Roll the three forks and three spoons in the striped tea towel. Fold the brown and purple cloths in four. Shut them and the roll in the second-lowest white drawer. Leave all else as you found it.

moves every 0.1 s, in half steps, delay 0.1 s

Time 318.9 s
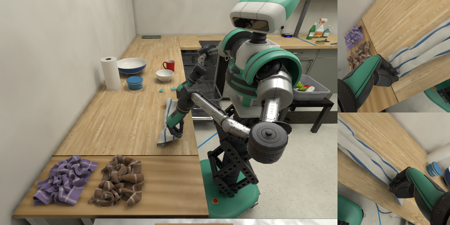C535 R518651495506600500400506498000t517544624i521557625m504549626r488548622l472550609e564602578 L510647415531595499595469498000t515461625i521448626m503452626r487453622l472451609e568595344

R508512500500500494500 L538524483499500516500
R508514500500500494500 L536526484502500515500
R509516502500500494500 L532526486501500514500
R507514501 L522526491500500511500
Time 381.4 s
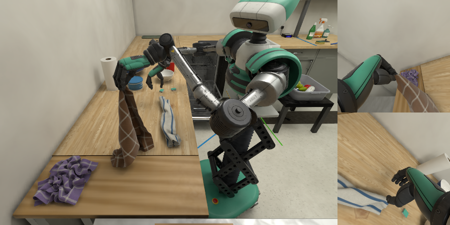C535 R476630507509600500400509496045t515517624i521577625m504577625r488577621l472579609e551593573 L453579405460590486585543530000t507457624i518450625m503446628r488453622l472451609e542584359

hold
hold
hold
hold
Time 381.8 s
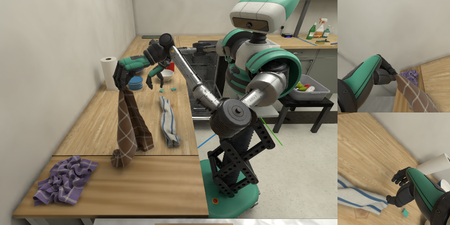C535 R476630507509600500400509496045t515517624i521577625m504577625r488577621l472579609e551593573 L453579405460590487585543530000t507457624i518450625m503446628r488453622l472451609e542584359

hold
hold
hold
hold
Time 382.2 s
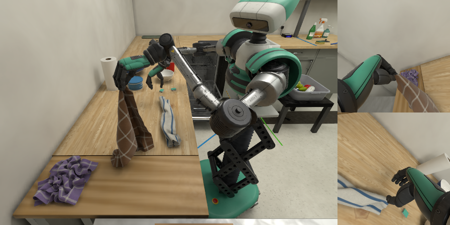C535 R476630507509600500400509496045t515517624i521577625m504577625r488577621l472579609e551593573 L453579405460590486585543530000t507457624i518450625m503446628r488453622l472451609e542584359

hold
hold
hold
hold
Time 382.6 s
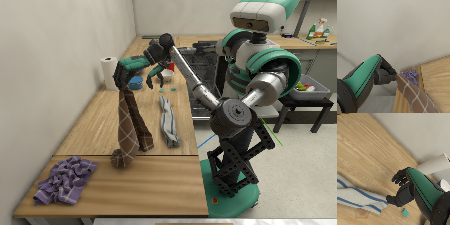C535 R476630507509600500400509496045t515517624i521577625m504577625r488577621l472579609e551593573 L453579405460590486585543530000t507457624i518450625m503446628r488453622l472451609e542584359

hold
hold
hold
hold
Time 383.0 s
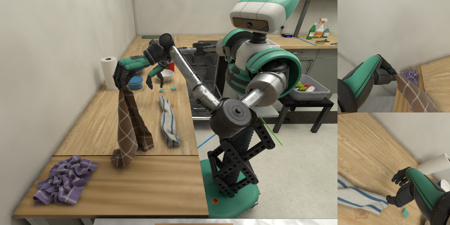C535 R476630507509600500400509496045t515517624i521577625m504577625r488577621l472579609e551593573 L453579405460590486585543530000t507457624i518450625m503446628r488453622l472451609e542584359

hold
hold
hold
hold
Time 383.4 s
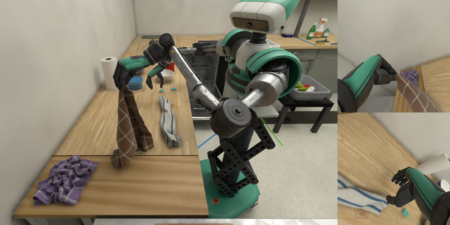C535 R476630507509600500400509496045t515517624i521577625m504577625r488577621l472579609e551593573 L453579405460590487585543530000t507457624i518450625m503446628r488453622l472451609e542584359

hold
hold
hold
hold
hold
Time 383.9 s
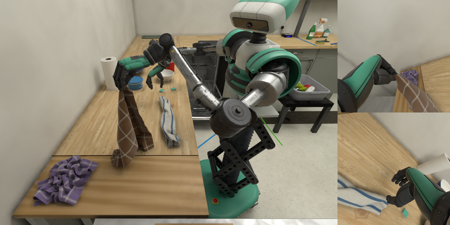C535 R476630507509600500400509496045t515517624i521577625m504577625r488577621l472579609e551593573 L453579405460590487585543530000t507457624i518450625m503446628r488453622l472451609e542584359

hold
hold
hold
hold
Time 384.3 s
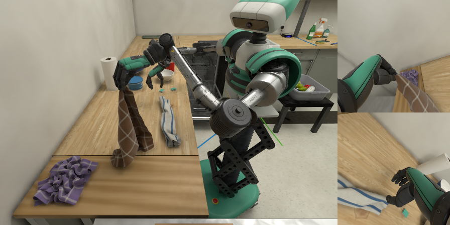C535 R476630507509600500400509496045t515517624i521577625m504577625r488577621l472579609e551593573 L453579405460590487585543530000t507457624i518450625m503446628r488453622l472451609e542584359

R504498496496506502500t500497500i500502500m500502500r500503500l500503500 L500496503500498500500
R508496488492514503500 L499492507500496500500
R513494482486522506500i500502500 L496486513499492501500
R515492478483528509500 L495482514499490501500
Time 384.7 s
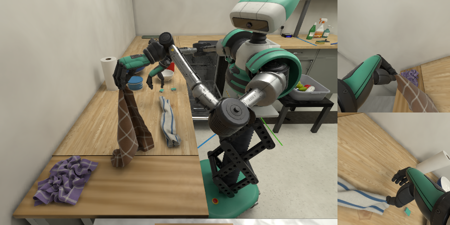C535 R477630505507600496400507503049t515515624i521578625m504579625r488579621l472582610e551594573 L453578406460590486585543531000t507457624i518450625m503446628r488453622l472451609e541584360

R516494474482532508500e503506500 L494480519499490501500
R516494471482532508500e498508496 L494480519499490501500
R516494471481532509500e498510496 L495482520499490501500
R516496471481532509500 L495482520499490504500
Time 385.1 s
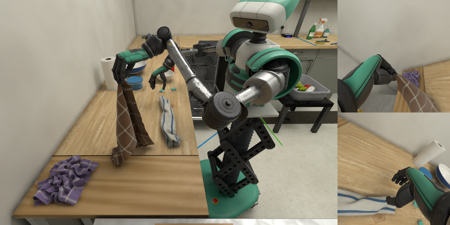C535 R480629500498598482403503524050t515514624i521579625m504579625r488580621l472582610e552595573 L451574409460590482582544537000t507457624i518450625m503446628r488453622l472451609e536582365

R514496470482532508500 L495480523499490504500
R514496470482532508500 L494480524499490501500e481478526
R514498467479532508500 L494484524499490501500e481478529
R514500467481532509500 L494482524499490501500
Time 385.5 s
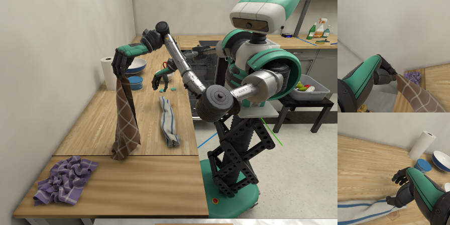C535 R483628493487594470411502546050t515514624i521579625m504579625r488580621l472582610e551599571 L450570414460589478578546542000t507457624i518450625m503446628r488453622l472451609e532579371

R513498465482530511500 L495482526499490501500
R514502464484528515500 L494484527497490503500
R513502463484528518500 L494484527499488504500
R513502463485528519500 L494486530499488504500
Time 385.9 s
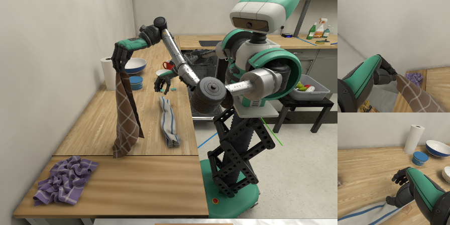C535 R485628485471588462423501564050t515514624i521579625m504579625r488580621l472582610e549604565 L449567419460588474574548547000t507457624i518450625m503446628r488453622l472451609e528576378

R512500460487528520500 L493484531497488503500
R512500457485528522500 L493486531497488503500
R512502457485528522500e482528446 L493486534497488503500
R511504456485528522500e482526443 L494486536497488503500
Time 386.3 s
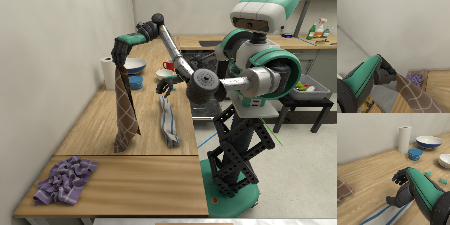C535 R486628477450578462438499578050t515514624i521579625m504579625r488580621l472582610e546611556 L447564425460587469569550553000t507457624i518450625m503446628r488453622l472451609e525572387

R509502454485528522500 L493486537497488503500
R511502456485526519500 L494486536497488503500
R507502463488522516500 L496490531497490503500
R506502473492516512500e501524455 L498492523499492504500
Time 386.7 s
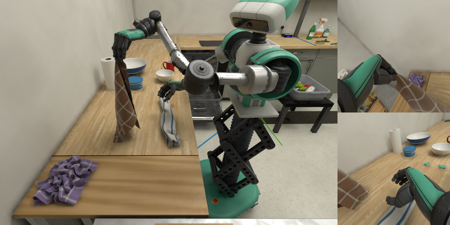C535 R488628468433565466454499589050t515514624i521579625m504579625r488580621l472582610e543617544 L446561433462585464563552558000t507457624i518450625m503446628r488453622l472451609e523569397

R504500484496510507500 L498496511
hold
L500498500
hold
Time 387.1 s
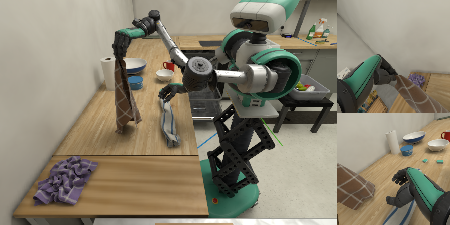C535 R488628465428561468460500591050t515514624i521579625m504579625r488580621l472582610e542620537 L445560435462585463561553559000t507457624i518450625m503446628r488453622l472451609e522567402

hold
hold
hold
hold
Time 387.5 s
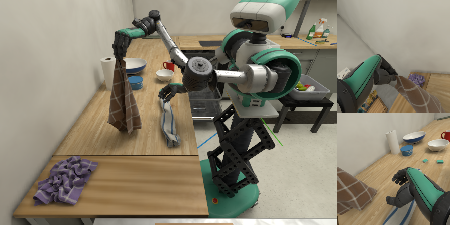C535 R488628465428561468460500591050t515514624i521579625m504579625r488580621l472582610e543620537 L445560435461585463561553559000t507457624i518450625m503446628r488453622l472451609e522567402

hold
hold
hold
hold
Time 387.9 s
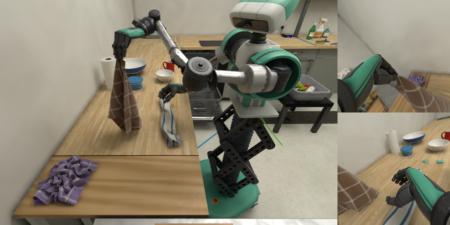C535 R488628465428561468459500591050t515514624i521579625m504579625r488580621l472582610e543620537 L445560435461585463561553559000t507457624i518450625m503446628r488453622l472451609e522567402

hold
hold
hold
hold
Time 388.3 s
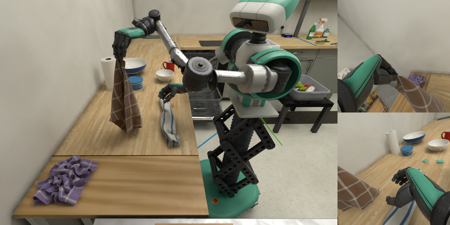C535 R488628465428561468459500591050t515514624i521579625m504579625r488580621l472582610e543620537 L445560435461585463561553559000t507457624i518450625m503446628r488453622l472451609e522567402

hold
hold
hold
hold
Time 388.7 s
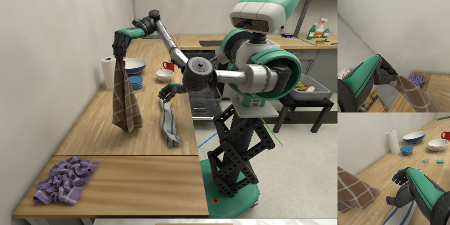C535 R488628465428561468459500591050t515514624i521579625m504579625r488580621l472582610e543620537 L445560435461585463561553559000t507457624i518450625m503446628r488453622l472451609e522567402

hold
hold
hold
hold
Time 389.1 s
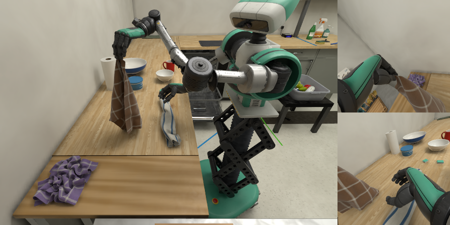C535 R488628465428561468459500591050t515514624i521579625m504579625r488580621l472582610e543620537 L445560435461585463561553559000t507457624i518450625m503446628r488453622l472451609e522567402

hold
hold
hold
hold
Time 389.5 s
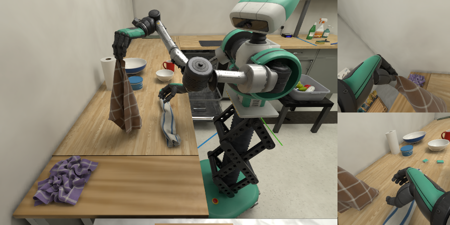C535 R488628465428561468459500591050t515514624i521579625m504579625r488580621l472582610e543620537 L445560435461585463561553559000t507457624i518450625m503446628r488453622l472451609e522567402

hold
hold
hold
hold
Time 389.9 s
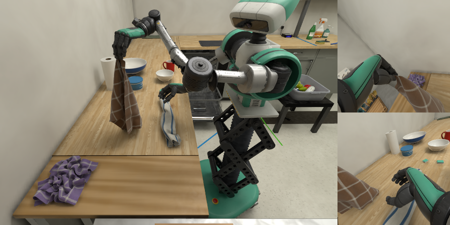C535 R488628465428561468459500591050t515514624i521579625m504579625r488580621l472582610e543620537 L445560435461585463561553559000t507457624i518450625m503446628r488453622l472451609e522567402

hold
hold
hold
hold
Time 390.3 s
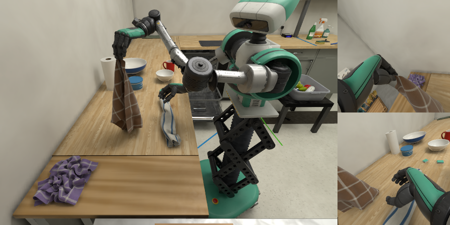C535 R488628465428561468459500591050t515514624i521579625m504579625r488580621l472582610e543620537 L445560435461585463561553559000t507457624i518450625m503446628r488453622l472451609e522567402

hold
hold
hold
hold
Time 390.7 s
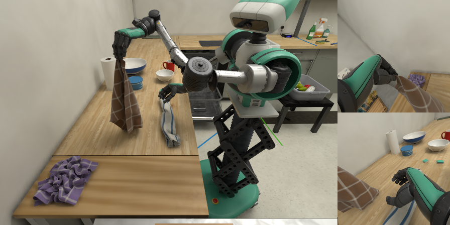C535 R488628465428561468459500591050t515514624i521579625m504579625r488580621l472582610e543620537 L445560435461585463561553559000t507457624i518450625m503446628r488453622l472451609e522567402

hold
hold
hold
hold
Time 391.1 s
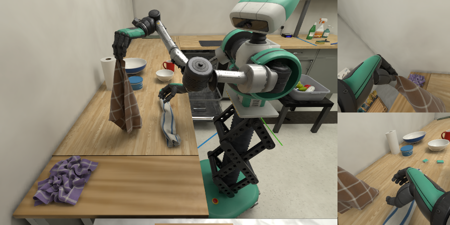C535 R488628465428561468459500591050t515514624i521579625m504579625r488580621l472582610e543620537 L445560435461585463561553559000t507457624i518450625m503446628r488453622l472451609e522567402

hold
hold
hold
hold
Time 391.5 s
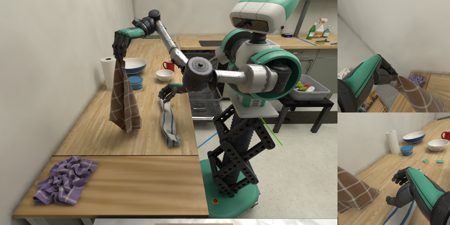C535 R488628465428561468459500591050t515514624i521579625m504579625r488580621l472582610e543620537 L445560435461585463561553559000t507457624i518450625m503446628r488453622l472451609e522567402

hold
hold
hold
hold
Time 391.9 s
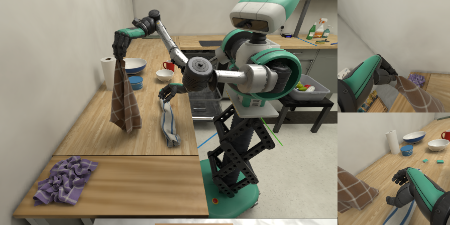C535 R488628465428561468459500591050t515514624i521579625m504579625r488580621l472582610e543620537 L445560435461585463561553559000t507457624i518450625m503446628r488453622l472451609e522567402

hold
hold
hold
hold
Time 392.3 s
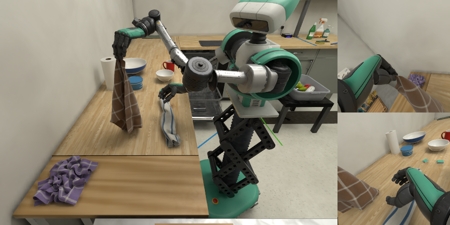C535 R488628465428561468459500591050t515514624i521579625m504579625r488580621l472582610e543620537 L445560435461585463561553559000t507457624i518450625m503446628r488453622l472451609e522567402

hold
hold
hold
hold
hold
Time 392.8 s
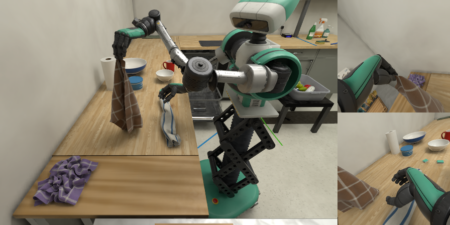C535 R488628465428561468459500591050t515514624i521579625m504579625r488580621l472582610e543620537 L445560435461585463561553559000t507457624i518450625m503446628r488453622l472451609e522567402

hold
hold
hold
hold
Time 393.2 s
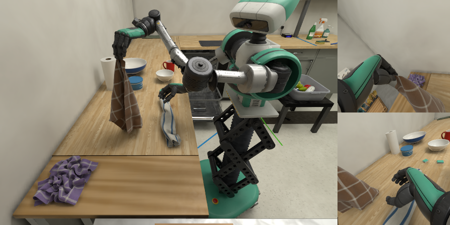C535 R488628465428561468459500591050t515514624i521579625m504579625r488580621l472582610e543620537 L445560435461585463561553559000t507457624i518450625m503446628r488453622l472451609e522567402

hold
hold
hold
hold
R500500503500496500500 L506492497500508497500
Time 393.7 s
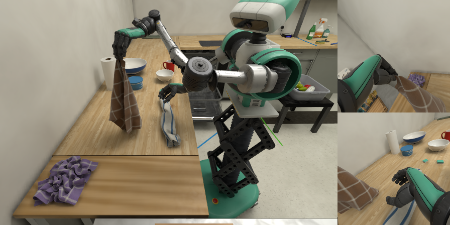C535 R488628465428561468459500591050t515514624i521579625m504579625r488580621l472582610e543620537 L445560435461585463561553559000t507457624i518450625m503446628r488453622l472451609e522567402

R499498507500492500500e513508518 L510486495497516494500
R496496510500486500500e519510526 L514478491494524495500
R495494512500482500500e520506535 L518472489494532495500
R493496513500482500500 L519470488493536493500
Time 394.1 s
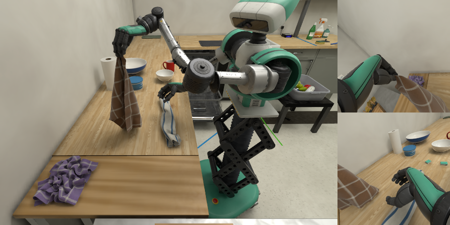C535 R487627466430562463453500588050t515514624i521579625m504579625r488580621l472582610e545621540 L447557434460585466570553549000t507457624i518450625m503446628r488453622l472451609e523567397

R493494513500482500500 L518470489493536493500
R492494512500480500500 L518474489493536493500e514494453
R492496512500480500500 L518476489493536493500
R492496512499482499500 L518478489493536493500
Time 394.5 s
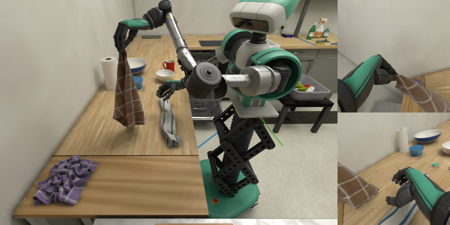C535 R486626469436562454441500581050t515514624i521579625m504579625r488580621l472582610e548620549 L451552432456585472582551526000t507457624i518450625m503446628r488453622l472451609e525567387

R491496510499482499500 L517480491493536493500
R489496509500482500500 L515484489491536492500
R489494509500482500500 L514488488491536492500
R489496509499482501500 L512490490488536495500
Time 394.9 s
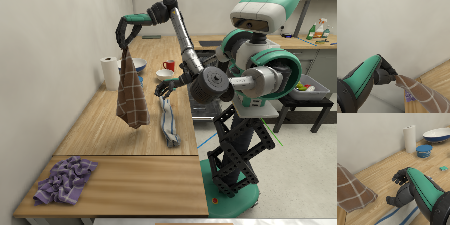C535 R484626470443562446431500573050t515514624i521579625m504579625r488580621l472582610e550617556 L454548430454586478588547500000t507457624i518450625m503446628r488453622l472451609e528567379

R488496508499482501500 L514490491487534496500
R486496506499482501500e510476531 L514490491487534496500
R486494506499482501500 L512492492487534496500
R486496506499482501500 L512492492486536498500
